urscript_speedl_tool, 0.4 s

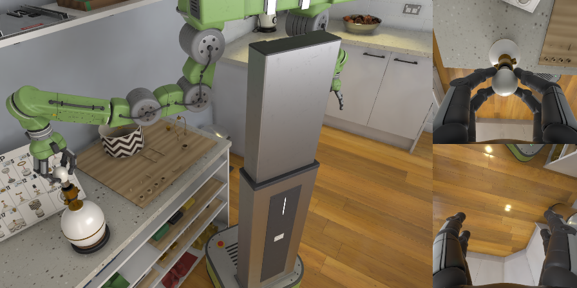R 553 795 1358, 0 100 0, -94 0 34, 126, tips 18 -74 147, 18 74 147, -18 74 147, -18 -74 147. L -508 632 688, 0 100 0, 54 0 84, 25, tips 18 21 146, 18 -20 146, -18 -21 146, -18 21 146. Base. Camera 1734, -2 61 79, 100 3 0

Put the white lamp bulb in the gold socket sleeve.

speedl(in_tool([0.000, 0.000, 0.000, 0.00, 0.00, 0.00]), a=5) # right
rq_move(0) # right
set_thumb([0.000, 0.000, 0.000]) # right
set_index([0.000, 0.000, 0.000]) # right
set_middle([0.000, 0.000, 0.000]) # right
set_ring([0.000, 0.000, 0.000]) # right
speedl(in_tool([-0.002, 0.004, 0.003, 0.00, 0.00, 0.00]), a=5) # left
rq_move(233) # left
set_thumb([0.000, 0.000, 0.000]) # left
set_index([0.000, 0.000, 0.000]) # left
set_middle([0.000, 0.000, 0.000]) # left
set_ring([0.000, 0.000, 0.000]) # left
set_base([0.000, 0.000, 0.000])
